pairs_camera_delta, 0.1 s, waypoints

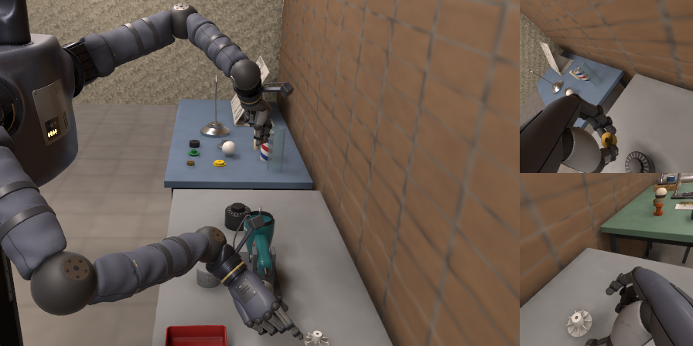R 60 293 1022, 62 62 48, 29 39 -87, 47, tips 15 4 125, 15 89 126, 6 44 74, -10 40 66, -21 39 59. L 1 -91 1396, -6 92 39, -31 35 -88, 12, tips 14 -33 124, 24 -59 124, 7 -62 125, -10 -43 56, -22 -42 51. Camera 735, 5 -92 -39

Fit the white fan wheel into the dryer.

R: position x=+9 y=-1 z=+5 rotation rx=+0.2 ry=-0.3 rz=-1.3 grip=-1 thumb thumb_x=+0 thumb_y=+0 thumb_z=+0 index index_x=+0 index_y=+0 index_z=+0 middle middle_x=+0 middle_y=+0 middle_z=-1 ring ring_x=+0 ring_y=+1 ring_z=+0 little little_x=+0 little_y=+0 little_z=+0 | L: position x=+0 y=+0 z=+0 rotation rx=+0.0 ry=-0.4 rz=-0.2 grip=-12 thumb thumb_x=+3 thumb_y=-22 thumb_z=-8 index index_x=-2 index_y=+9 index_z=-3 middle middle_x=-1 middle_y=+12 middle_z=-5 ring ring_x=+0 ring_y=+0 ring_z=+0 little little_x=+1 little_y=+1 little_z=+1
